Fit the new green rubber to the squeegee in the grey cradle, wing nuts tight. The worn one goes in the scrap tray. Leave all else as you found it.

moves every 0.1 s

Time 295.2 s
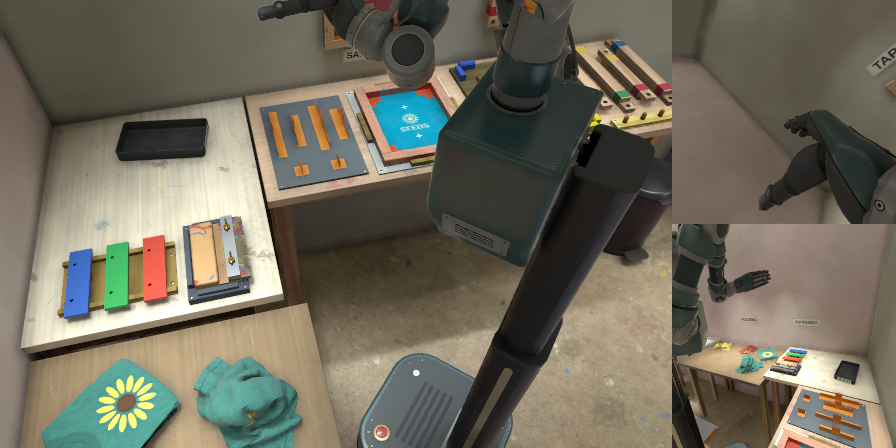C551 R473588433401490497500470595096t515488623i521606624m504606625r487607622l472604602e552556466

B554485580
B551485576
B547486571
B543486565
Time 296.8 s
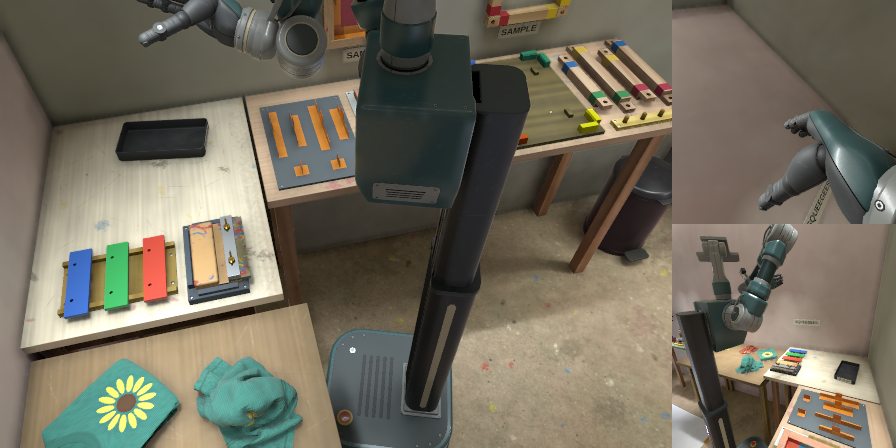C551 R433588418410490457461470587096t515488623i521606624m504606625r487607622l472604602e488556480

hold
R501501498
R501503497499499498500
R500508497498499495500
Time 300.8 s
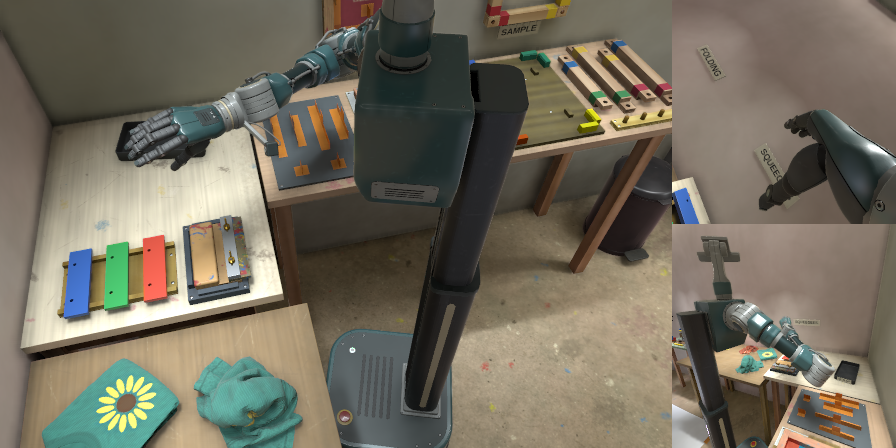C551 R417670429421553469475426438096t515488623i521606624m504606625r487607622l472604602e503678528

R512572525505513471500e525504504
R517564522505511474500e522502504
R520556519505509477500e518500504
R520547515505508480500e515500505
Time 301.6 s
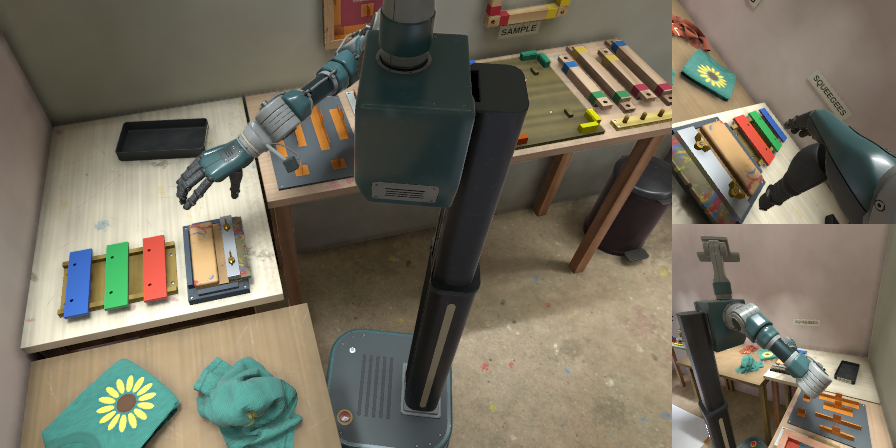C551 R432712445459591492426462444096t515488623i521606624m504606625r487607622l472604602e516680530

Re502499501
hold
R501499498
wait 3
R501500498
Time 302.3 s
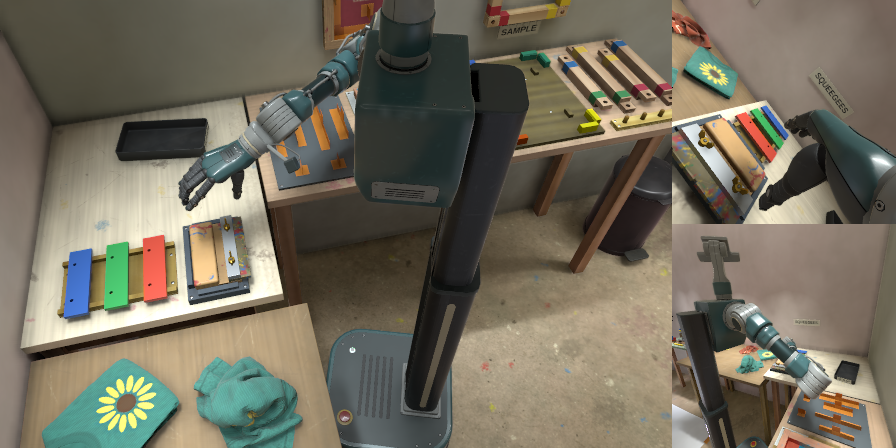C551 R432713445460591493426463444096t515488623i521606624m504606625r487607622l472604602e517680530

R502499498
hold
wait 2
Rm500499500
Ri498500500m500488501r500494501l500499501
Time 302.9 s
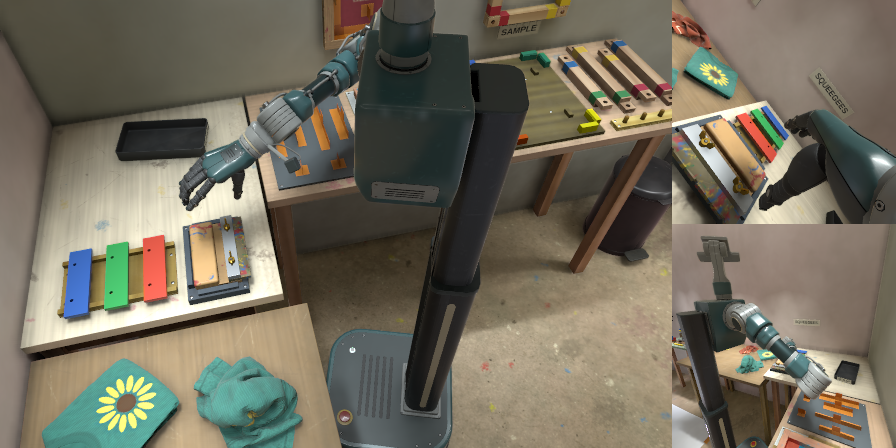C551 R432713445460591493426463444096t515488623i521606624m504606625r487607622l472604602e517680530

Ri496500500m500457488r500467498l502482507
Ri495500500m501442464r502438474l505451500
R501500498m502456455r502445453l507438474
Ri498500500m502481466r503470452l505457454
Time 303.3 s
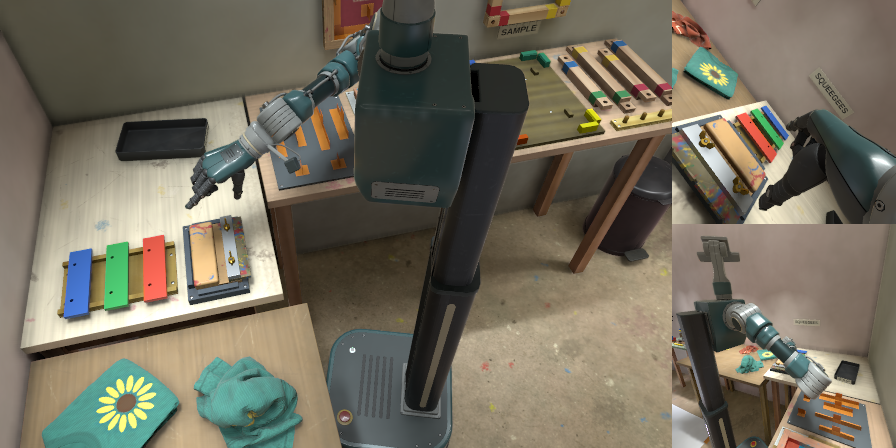C551 R432713445460591493426463444072t515488623i516604624m505546586r490542587l478544591e517680530

Rl503484459
Rm501498493r500499491l500499480
Rm500499495l500501494
R501502499500499498500t500505501i500495501r500501496l500501498
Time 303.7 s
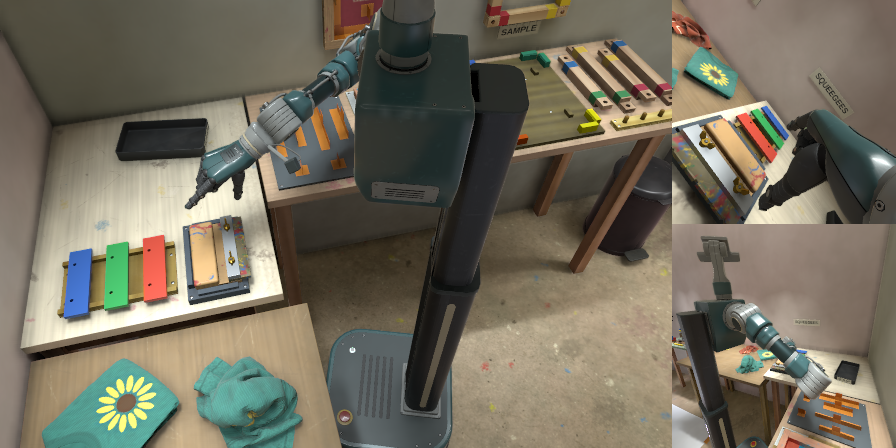C551 R432713445460591493426463444072t515488623i515606624m506543576r490540570l478538561e517681530

R501508500502498493500t500510502i500490502
R501515501503497488500t500512501i500488501l501500499
R501520501504496485500t500513500i500487500
R501522501504495484500t500510500i500489500
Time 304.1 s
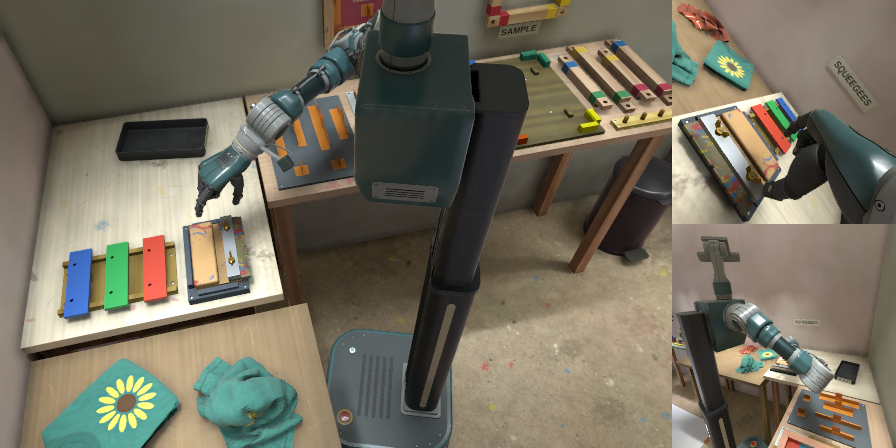C551 R433719446473596494424475440051t515501625i516591625m506543574r490541566l479539559e512678530

R502523501505495483500t500511500i500488500
R502521501504495483500t500512500i500488500
R502518501504496486500t500511500i500488500
R501512500503497490500t500510500i500488500
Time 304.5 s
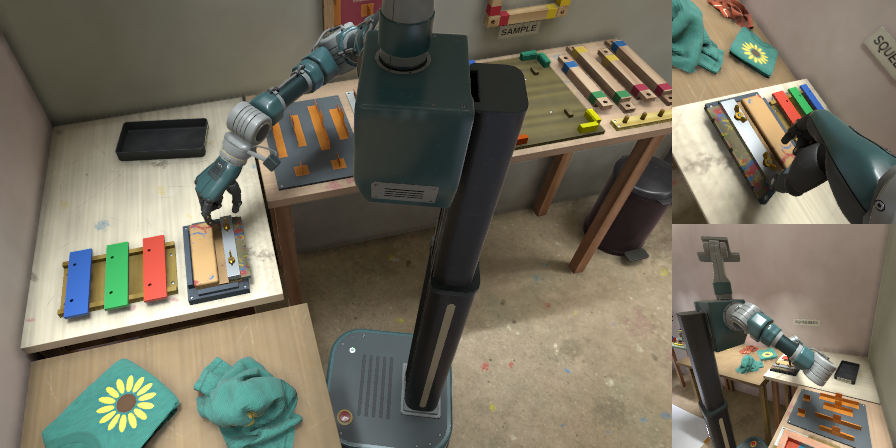C551 R434727447496600499425496434030t515515625i516576625m506543574r490541566l479539559e503677529

R502506499t500509500i500488500
R501501499t500509500i500488500
Rt500510500i500494500
Rt500505500i500498500
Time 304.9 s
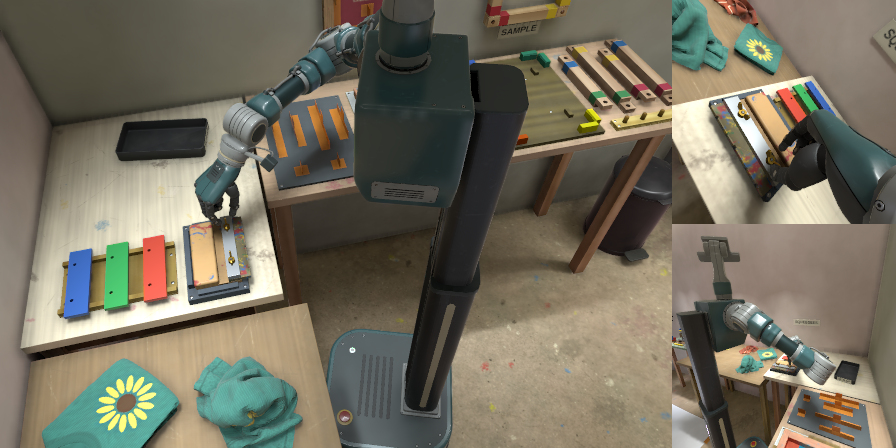C551 R435729447500600500425500433011t515527625i516563626m506543574r490541566l479539559e502677529

Rt500510498i501489497m500500499r500500498l500500499
Rt501518494i503479493m500500497r500500497l500500497
R501502499t500502500i499500500m500501500r501500500l500500501
R501508499t500502500i500501501m500500501r500500501l500500501
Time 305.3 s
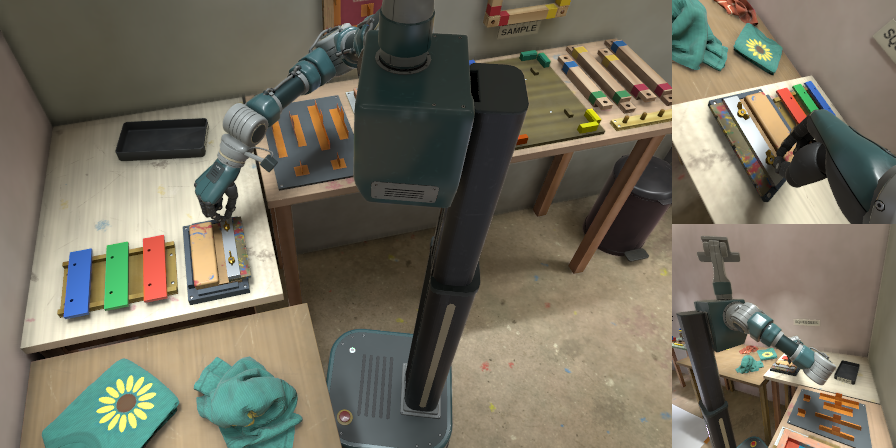C551 R434730447500600500425500434000t515536623i517553623m506544573r490540565l479539559e502677529

R501514499t499493502i498510503m500500499r500500499l501500500
R501514499t500497501m500500501r500500501l500500501
R501511499
R501509499l500500501
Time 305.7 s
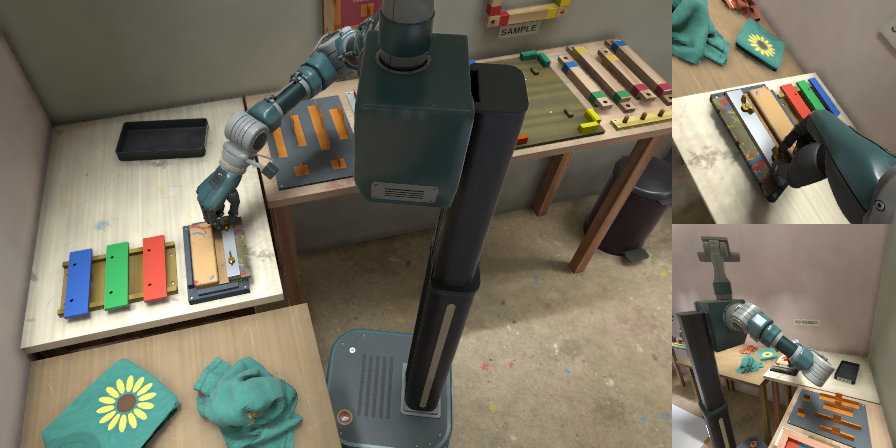C551 R435735447500600500425500433005t515532624i516560625m506544574r490540566l478539560e503679528

R501507499
R501504499500501500500
Ri500501500
Rt500501500
hold
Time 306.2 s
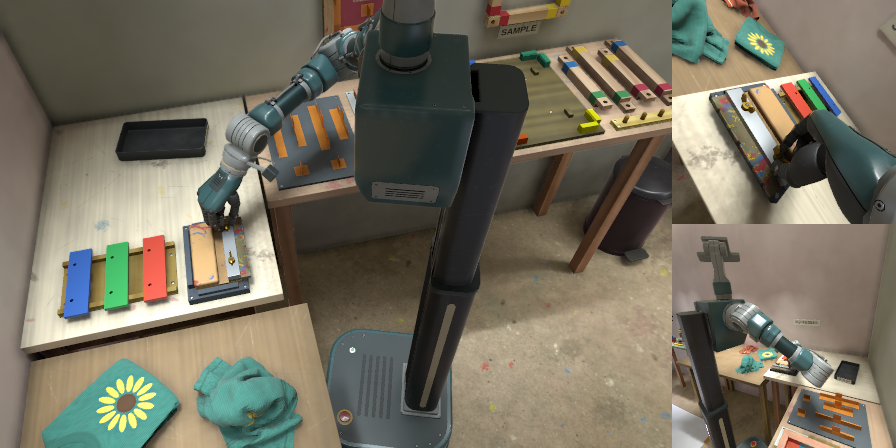C551 R434736447500600500425500434005t515532624i516560625m506544575r490540566l479539560e503679527

R502501500500497500500
R502499500500490500500i500502501
R502498500501481500500
R501498500501470500500
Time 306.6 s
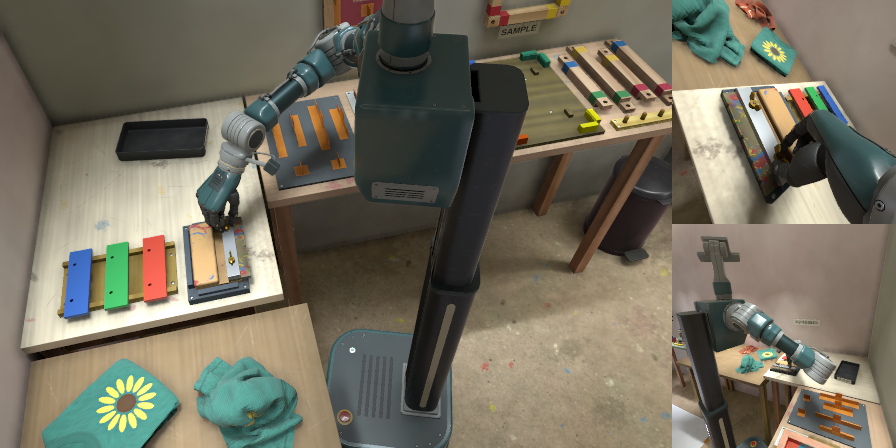C551 R435736447500600500438500421005t515533624i516562626m506544575r490540566l479539560e501676529

R501499500500463500500
R500499499500459500500i500499499
R501499499500458500500i500498499
R501499498500457500500
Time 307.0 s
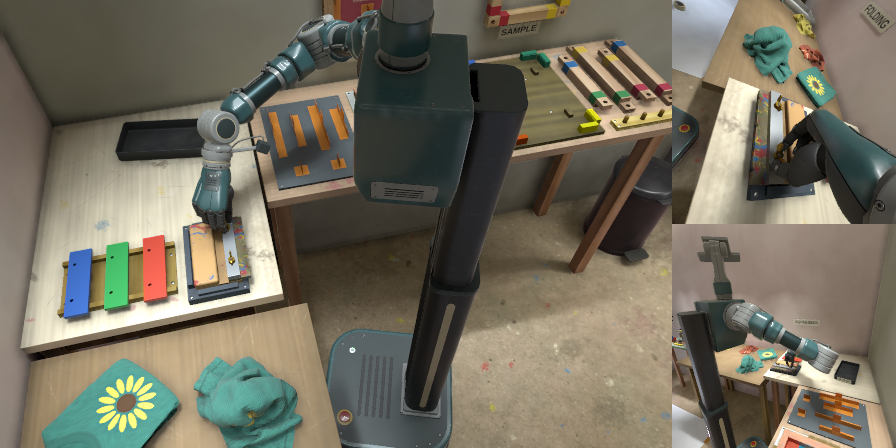C551 R435736448500600501483501402006t516533624i515563626m506544575r490540566l479539560e491671528

R502499498499462501500t499500500
R502499498499477501500i500497499
R502499499500491500500
Rt499501500i500497500
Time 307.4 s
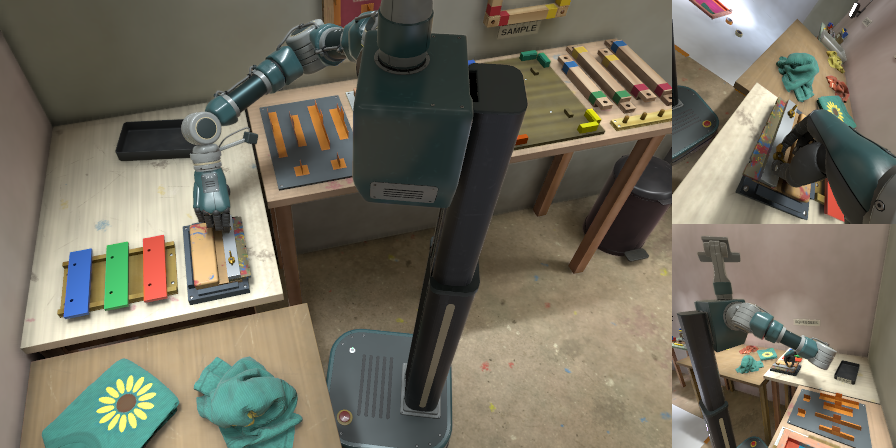C551 R435735448500600500518500402006t515532625i515562625m506544575r490540566l479539560e486671524

R501499499
R501499499500500500500t499500500i500499500
R501499499501485501500
R501499498503463502500t500499499i500499499
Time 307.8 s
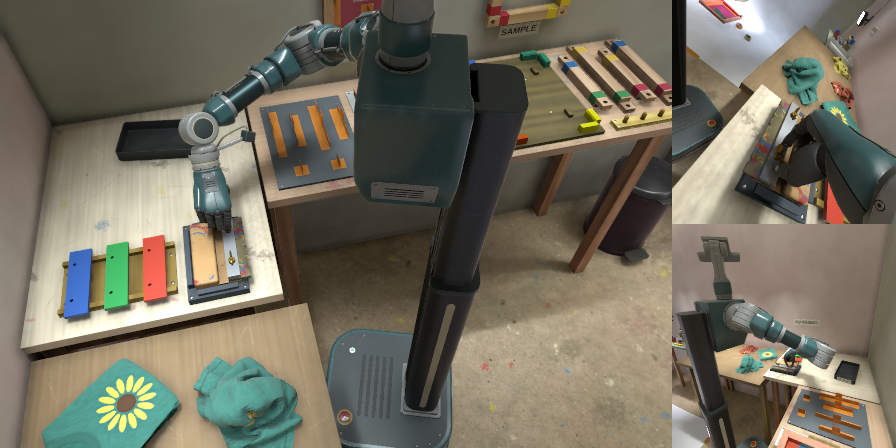C551 R435735448499600501531501405006t514532625i515562626m506544575r490540566l479539560e484671523

R501498497504448502500t500499500
R501497497504444502500i500499499
R502498498503444503500e466491470
R502499499502443504500
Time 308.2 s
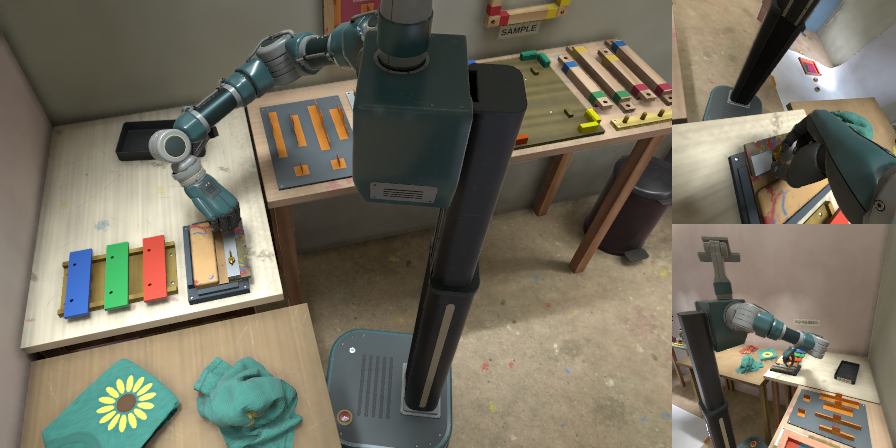C551 R435735447494600503589506454007t515530625i515561625m506544575r490540566l479539560e470670511

R502499500501443505500
R502499500501444505500
R502499500500444505500t499502499e482488483
R501500499500444505500i500501500e481479487
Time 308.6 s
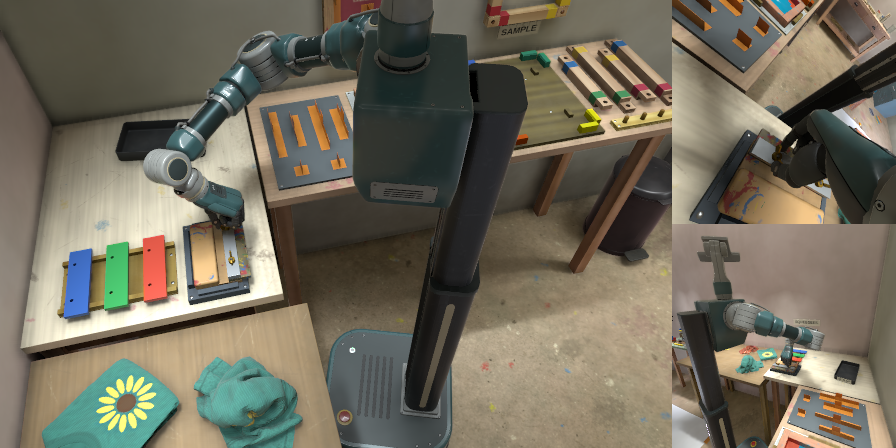C551 R435734447489599496594512531007t516531625i515561625m506544575r490540566l479539560e461666503

R501500500500459503500e485479492
R501499499500481501500
Rt499500500i500502501
R501500499500500500500t499504499i500497499m500500499r500500499
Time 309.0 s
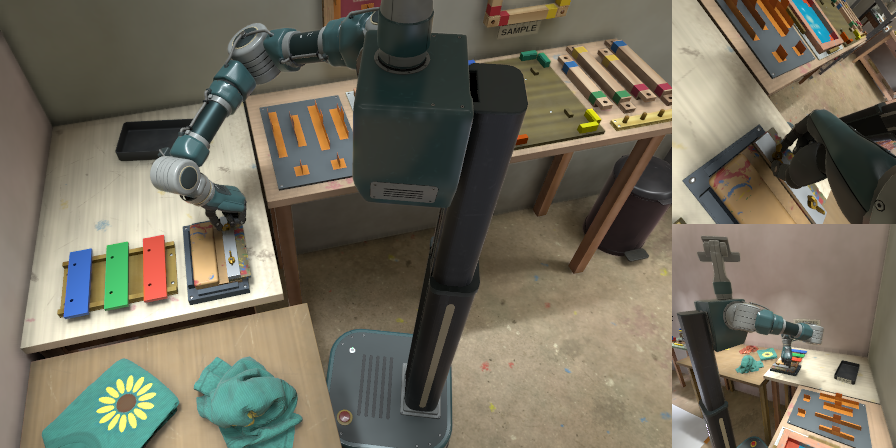C551 R435734447489599492582514555007t516531624i515563625m506544575r490540566l479539560e457661501

Rt500505499i501496499m500500497r500500497l501500497
R502492499500506500500i500496499
R502482499500514500500m500500497r500500497
R501481499500530500500m500500497r500500497l500501498
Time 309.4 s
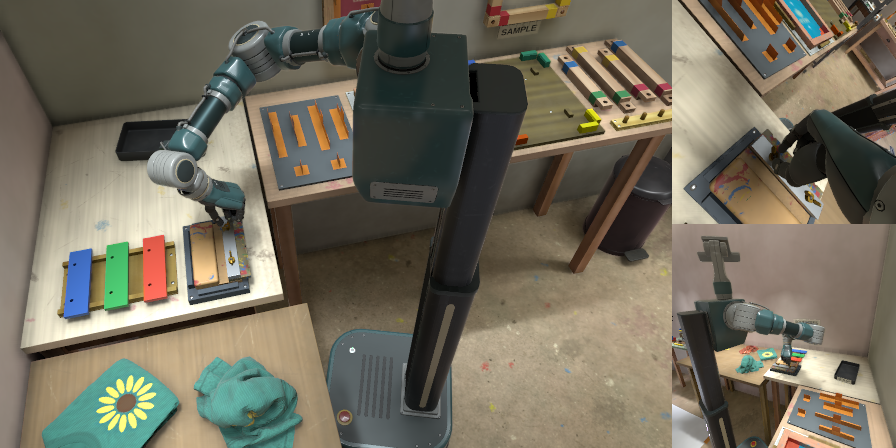C551 R435730447488599494589514544001t516535623i516559624m506544571r490540563l479539557e458660502

R501489498500546500500t499497501i499503501m500499500r499500500l500500501e510503515
R501496498500556499500t499496501m500499503r500500502l500500503e515506519
R500498498500559499500r500500504l500500503e519507523
R500498499500559500500i500501500r500500502l500500502
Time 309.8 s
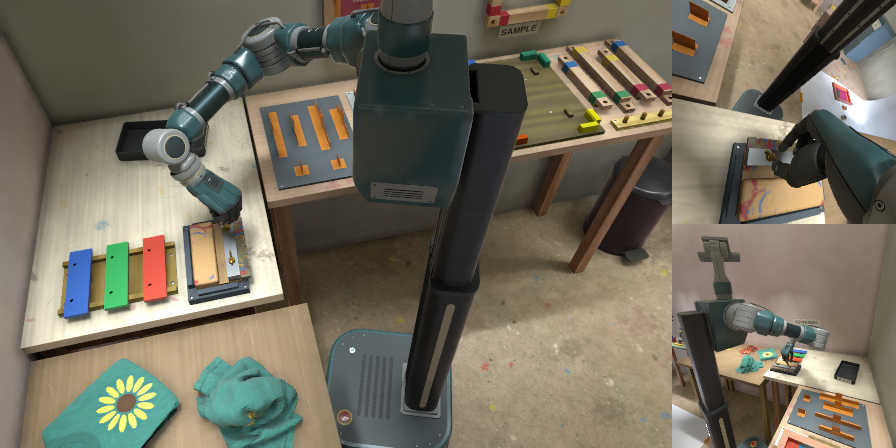C551 R435728447487599505594514469006t515532624i515562625m506543573r490540565l479539559e463662509

R500499498500559500500m500500501r500500502
R500498498500559500500r500500501
R500499498500559500500e530502528
R500500499500559500500
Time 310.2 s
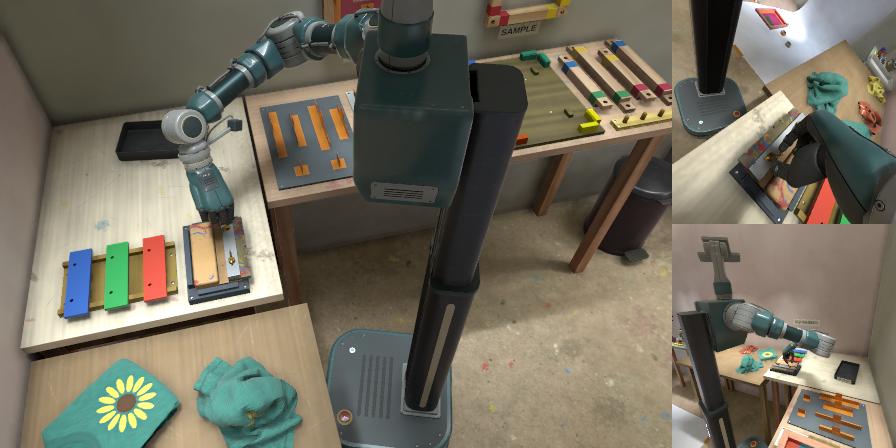C551 R435728447495599513541514410006t515532624i516562625m507543574r490540566l479539559e474664520

R500500499499559500500
R500500499499559500500
R500499498500557500500e532517512
R500499498500556500500e536534501
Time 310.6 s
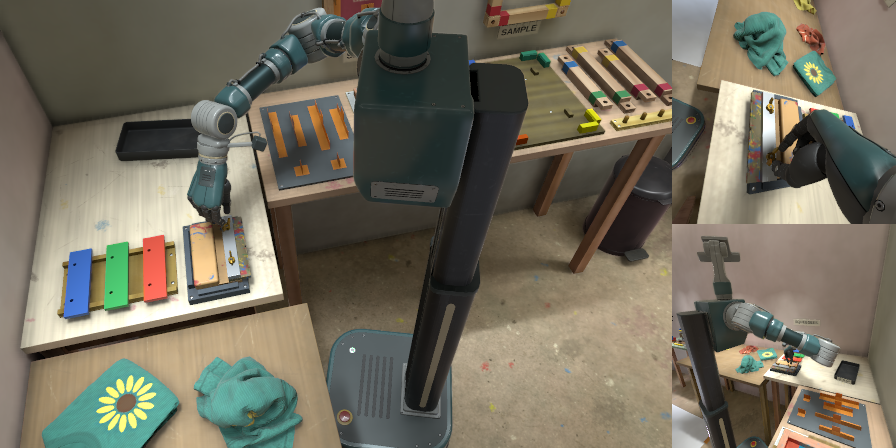C551 R435728447506599513463514408006t515532624i516562625m507543574r490540566l479539559e486667527

R500500499500557500500e533537495
R500501500500558500500
R500502500501559500500
R500507500501551500500
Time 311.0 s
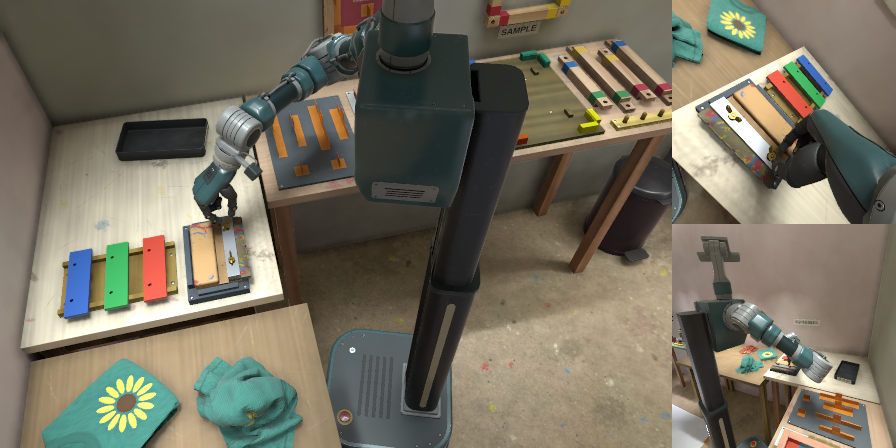C551 R435728447513599505408514463006t515532624i516562625m507543574r490540566l479539560e496680524

R500516499501537500500
R501519499501513500500
R501513498501485500500
R501504499501462501500
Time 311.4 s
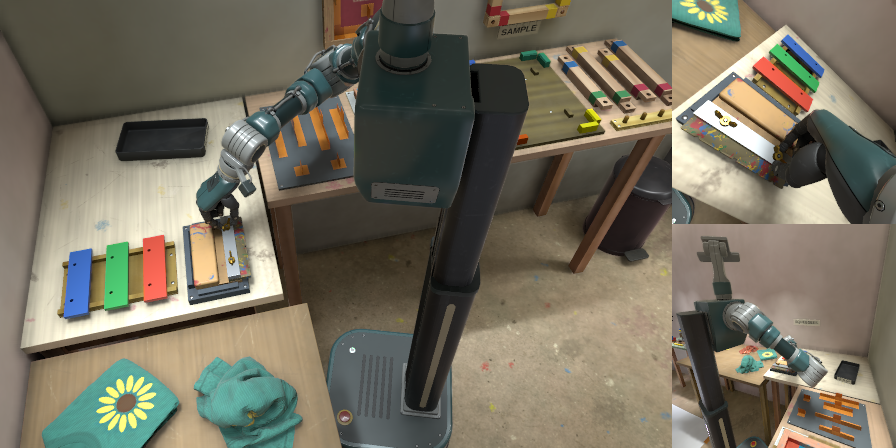C551 R435734447514599505406514468006t515532624i516562625m507543574r490540566l479539559e498685520

R501500499500449501500
R502500498500443501500
R502499497500442501500e475467510
R502499497500443500500e466463506
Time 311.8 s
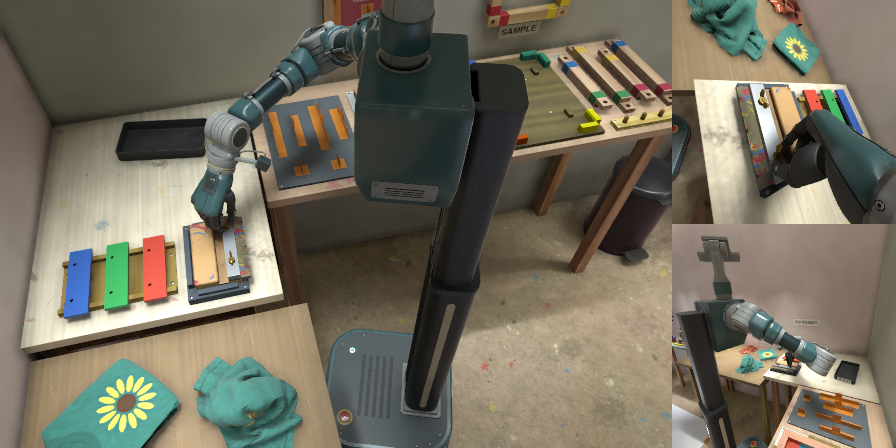C551 R435734447506599513455515412006t515531624i515562625m507543574r490540566l479539560e492674526

R502499498499445500500
R502499499499445500500
R503499499500443500500e472494482
R503500499500441500500
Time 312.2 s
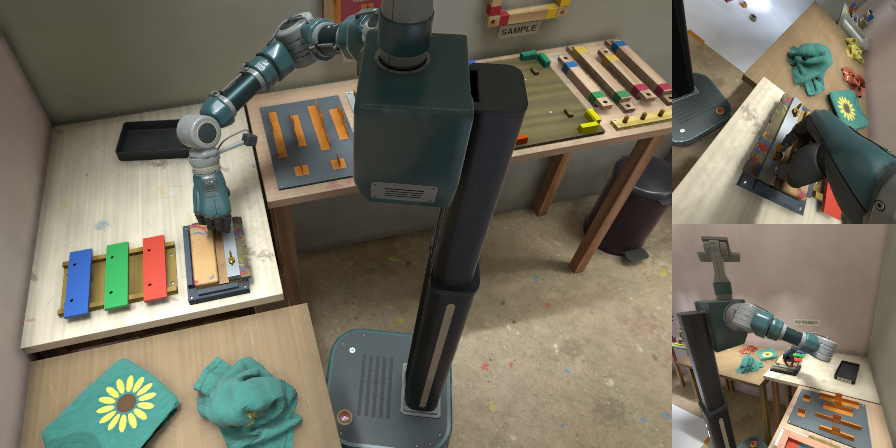C551 R435734447496599514531514406007t515531624i515563625m507543574r490540566l479539559e480667523

R502500499500440500500
R502500499500440500500
R502500500500440501500e471494473
R502500500500441501500
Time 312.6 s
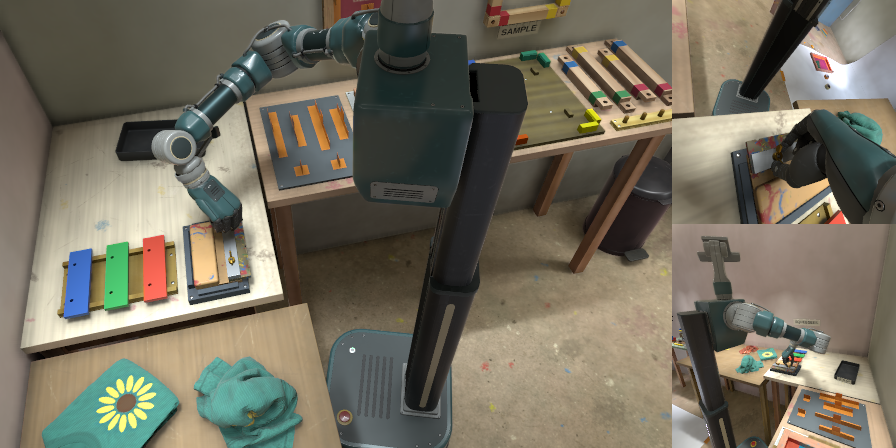C551 R435734447488599507586514451007t515531625i515562625m507543574r490540566l479539559e468665512

R502500500500441501500e473486474
R501500500501441500500
R500500500501441501500
R501497500500450500500
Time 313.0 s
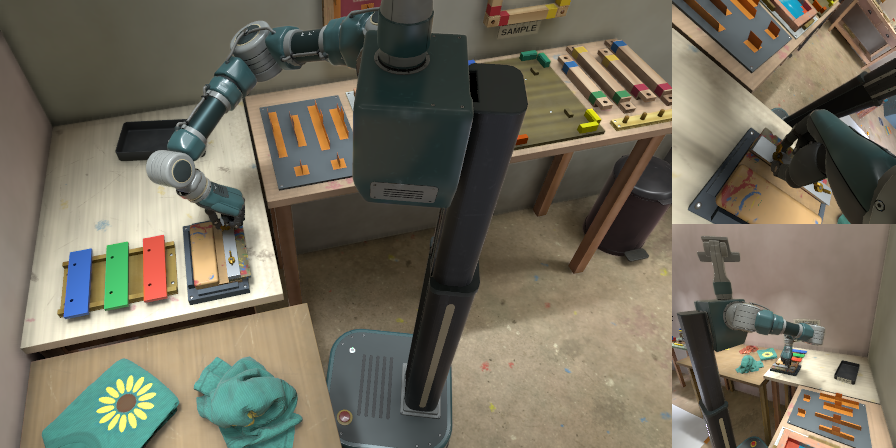C551 R435734447487599494591514539007t516531625i515562625m507543574r490540566l479539560e458661503

R501487500500478500500
R501481499500509500500e499491505
R501485498500537500500e506497512
R501492497500552500500e513506517
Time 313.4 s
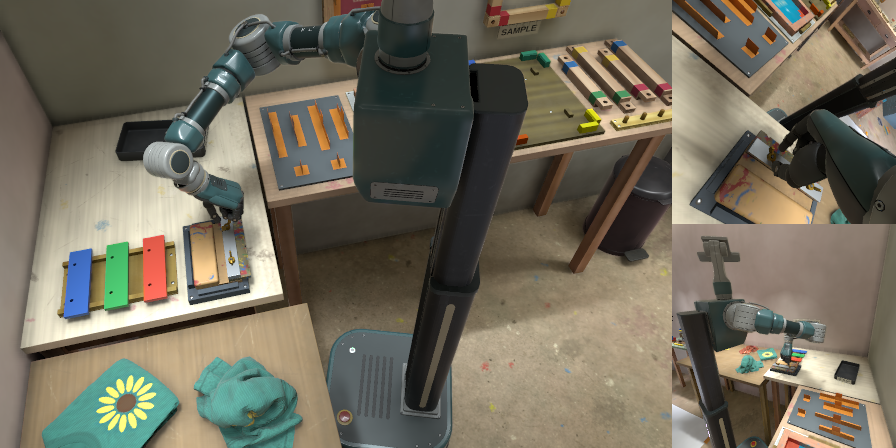C551 R435729447486599497597514520006t515531624i515562625m507543574r490540566l479539560e458658504

R501497498500559499500e519512521
R500498498500559499500
R500498498500559500500
R500499498500559500500
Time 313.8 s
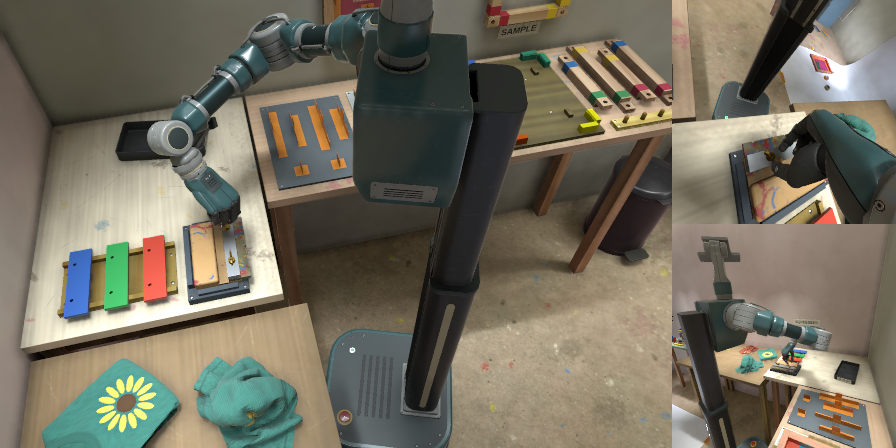C551 R435728447488599507586514451006t515531624i515562625m507543574r490540566l479539559e466662513

R500499498500560500500
R500500499499560500500
R500500499499559500500
R500500499500558500500
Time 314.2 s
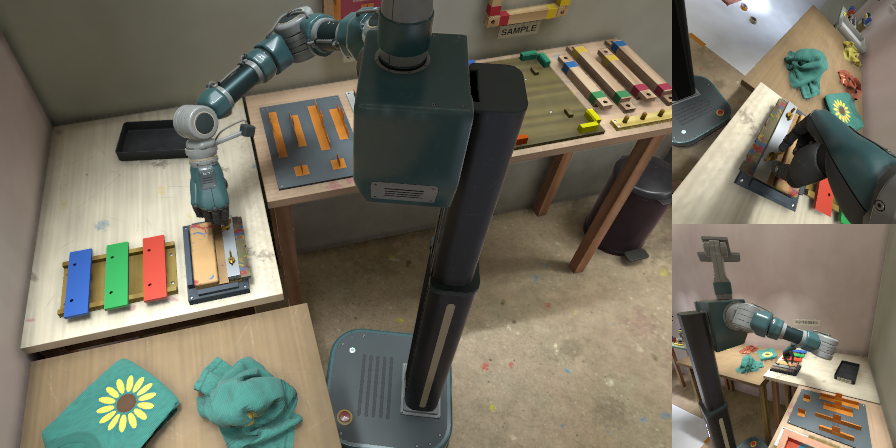C551 R435728448499599514511514402006t515531624i515562625m507543574r490540566l479539559e479664524

R500499498500557500500e528507516
R500499498499557500500e534524507
R500500499499557500500e535536499
R501500500500557500500
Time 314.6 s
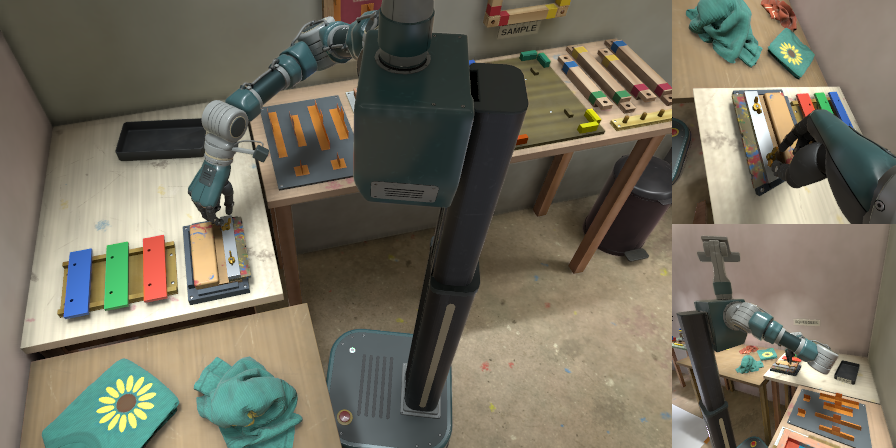C551 R435728447508599511446514417006t515531624i515562625m507543574r490540566l479539559e492672527

R500501500501558500500
R499503499500557500500
R500512499500545500500
R501519499501527500500
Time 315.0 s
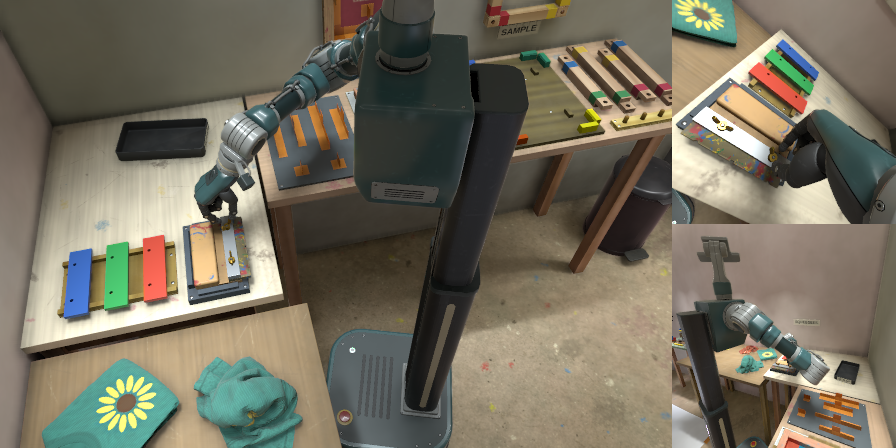C551 R434731447513599502403513480006t515531624i515562625m507543574r490540566l479539559e497683521

R501516499501498500500
R501509498501473500500
R501502499501455500500
R502500498500448500500
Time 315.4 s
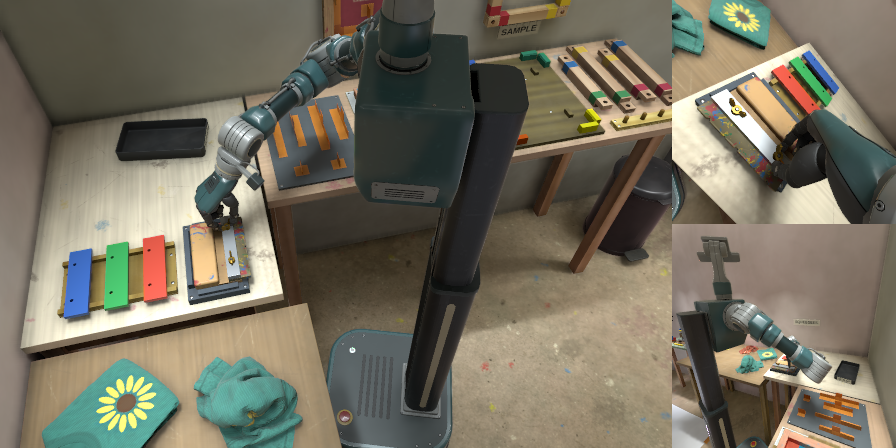C551 R435735447512599508418515445007t515531625i515562625m507543574r490540566l479539559e496681523

R502499498500445501500
R502499498499445501500e476471506
R502499498499444500500e467466502
R502499499500444500500
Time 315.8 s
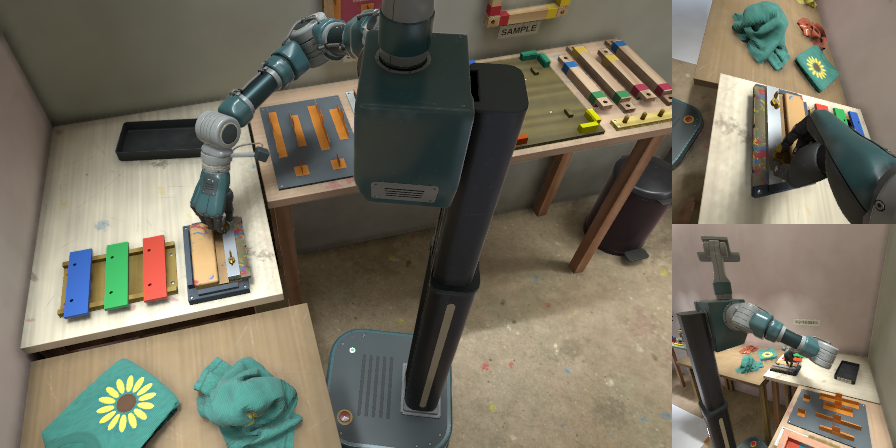C551 R435735447503599514480514403007t515531624i515563625m507543574r490540566l479539559e487669526

R502499499500443500500
R503499498500441500500e470495480
R502499499500440500500
R502500499500440501500
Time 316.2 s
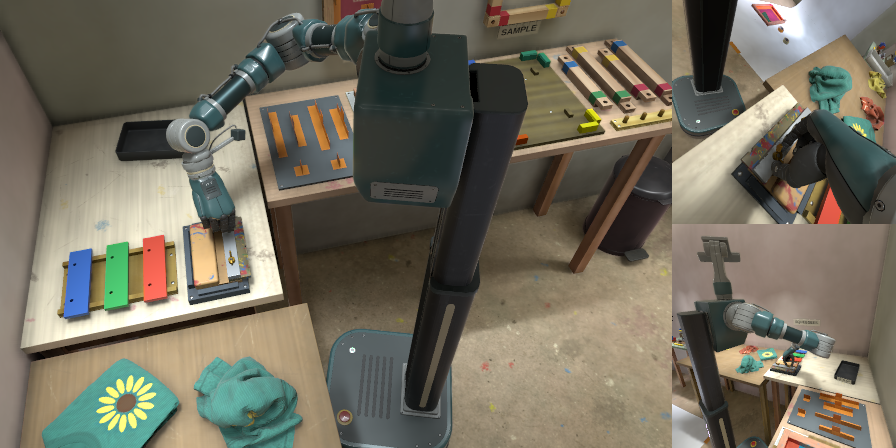C551 R435734447492599512557514419007t515531624i515563625m507543574r490540566l479539559e475665519

R502500499500441500500
R502500500500441500500i500499500e472493472
R502500500500440501500e472487473
R502500500500440501500
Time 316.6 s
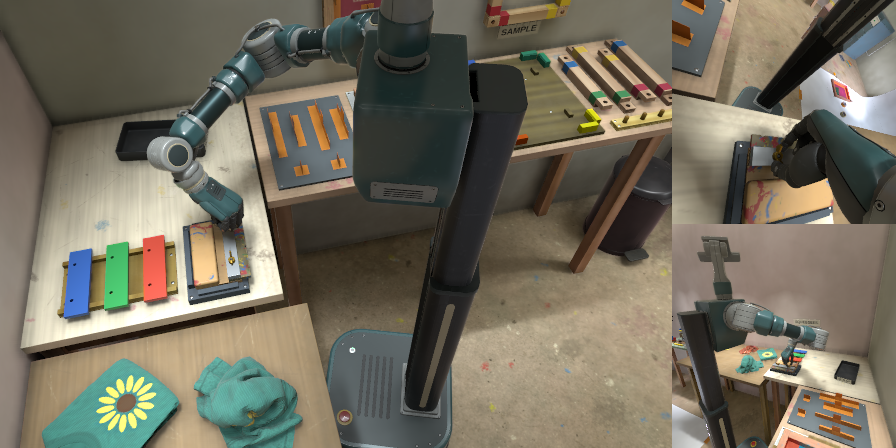C551 R435734447486599503596514477007t515531625i515562625m507543574r490540566l479539559e463663509

R501500500501441501500t499501500i500499500e479488477
R501500500501441501500
R500500500501455500500
R501500499500477500500t499501499
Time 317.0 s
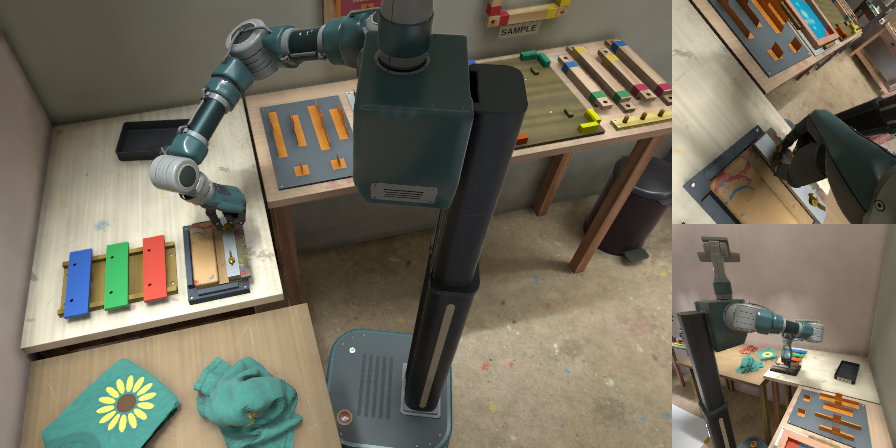C551 R435734447488599493585514551007t515531625i515562626m507543574r490540566l479539559e456658501

R501500499500494500500
Rt498501499
hold
R501493498500506500500
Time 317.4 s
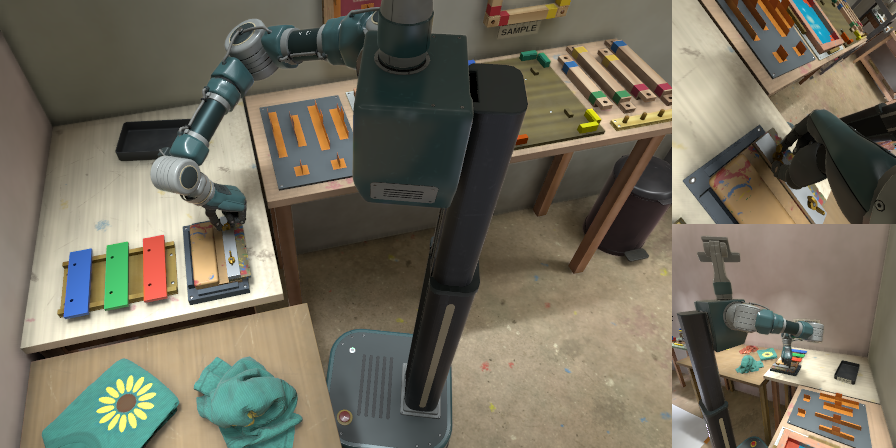C551 R435734447489599492582514555007t515531624i515562626m507543574r490540566l479539559e456658501

R501483498500514500500t499502500
R501481499500528500500
R501488499500544500500t500501500i500501500e509500515
R501496498500555499500t501499500
